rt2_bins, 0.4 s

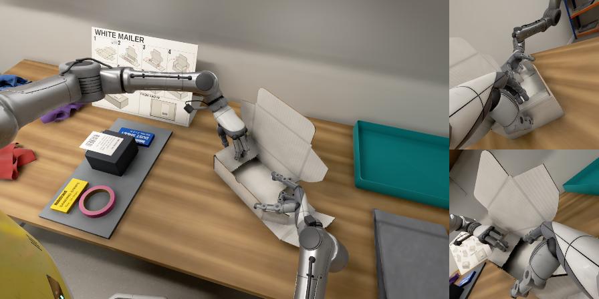R 625 -24 78, -29 91 -28, 96 29 -6, 103, tips 9 -7 133, 25 111 135, 6 113 136, -11 44 71. L 655 158 66, 1 -19 -98, -4 98 -19, 36, tips 15 -26 133, 26 -77 135, 7 -78 135, -11 -44 68. Base. Camera 233 -255 754, 45 48 -76, 75 -66 3

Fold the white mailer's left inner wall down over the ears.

0 128 128 128 128 128 128 6 128 128 128 128 128 128 128 128 128 128 128 128 129 133 123 133 128 128 187 128 127 128 128 130 128 128 130 128 128 128 128 128 128 128
